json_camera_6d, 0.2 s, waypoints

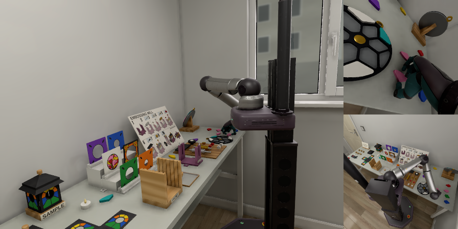R 446 161 1688, 16 94 31, -82 -5 58, 23, tips 16 21 107, 17 73 108, 6 43 74, -10 40 66, -21 39 59. Base. Camera 485, -6 -98 -18
{"arm": {"position": [0.446, 0.161, 1.688], "rotation": [-0.555, 0.347, -0.756, -0.815, -0.048, 0.577], "gripper": 0.023, "thumb": [0.016, 0.021, 0.107], "index": [0.017, 0.073, 0.108], "middle": [0.006, 0.043, 0.074], "ring": [-0.010, 0.040, 0.066], "little": [-0.021, 0.039, 0.059]}, "base": [0.000, 0.000, 0.000]}

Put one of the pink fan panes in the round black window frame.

{"arm": {"position": [0.446, 0.161, 1.688], "rotation": [-0.555, 0.347, -0.756, -0.815, -0.048, 0.577], "gripper": 0.014, "thumb": [0.017, 0.026, 0.107], "index": [0.018, 0.066, 0.108], "middle": [0.006, 0.043, 0.074], "ring": [-0.010, 0.041, 0.065], "little": [-0.022, 0.039, 0.059]}, "base": [0.000, -0.001, 0.000]}
